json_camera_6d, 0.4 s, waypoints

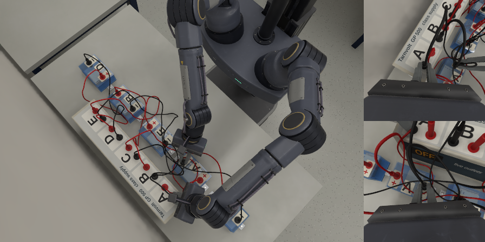R 8 141 1056, -18 70 69, -93 -35 11, 11. L -21 256 963, -47 7 88, 37 -89 27, 11. Base. Camera 1131, 0 -29 -96
{"right": {"position": [0.008, 0.141, 1.056], "rotation": [-0.318, 0.620, -0.718, -0.931, -0.349, 0.111], "gripper": 0.011}, "left": {"position": [-0.021, 0.256, 0.963], "rotation": [-0.802, -0.450, -0.392, 0.369, -0.890, 0.266], "gripper": 0.011}, "base": [0.000, 0.000, 0.000]}

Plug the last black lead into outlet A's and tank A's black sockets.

{"right": {"position": [0.008, 0.144, 1.072], "rotation": [-0.321, 0.639, -0.699, -0.931, -0.349, 0.109], "gripper": 0.000}, "left": {"position": [-0.020, 0.259, 0.979], "rotation": [-0.811, -0.449, -0.375, 0.369, -0.890, 0.268], "gripper": 0.000}, "base": [0.000, 0.000, 0.000]}
